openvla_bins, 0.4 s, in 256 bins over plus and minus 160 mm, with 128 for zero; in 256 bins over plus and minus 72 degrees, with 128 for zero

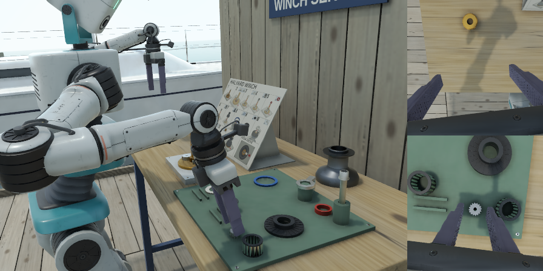R 65 194 729, 29 89 35, 33 25 -91, 43. L -214 -214 1512, 5 96 28, 51 21 -83, 128. Base. Camera 429, -5 -96 -28

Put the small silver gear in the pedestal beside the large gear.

128 140 131 128 128 128 86 128 128 128 128 128 128 255 128 128 128
